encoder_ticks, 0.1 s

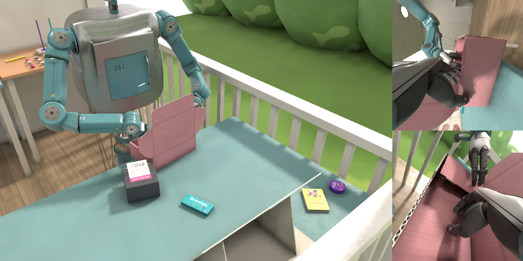R joints 48 29 -75 97 62 -47 -22, 395 -13 779, 1 4 -100, 17 98 5, 36, tips 15 21 124, 21 72 125, 4 72 125. L joints -2 32 -19 115 77 -41 -102, 404 114 833, 66 -30 -69, 14 95 -28, 40, tips 14 -19 124, 21 -75 126, 4 -74 125. Torso joints 318. Base. Camera 1408 -536 1628, -69 48 -55, 58 81 -2
2595,2382,1199,3150,2749,1517,1792,36,15,21,124,21,72,125,4,72,125,2024,2416,1831,3352,2919,1580,891,40,14,-19,124,21,-75,126,4,-74,125,318,0,0,2048

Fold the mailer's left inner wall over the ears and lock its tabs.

2588,2382,1198,3138,2757,1533,1774,32,13,25,123,21,72,125,5,72,125,2007,2391,1823,3370,2772,1589,989,40,15,-20,124,22,-75,126,4,-74,125,318,0,0,2048
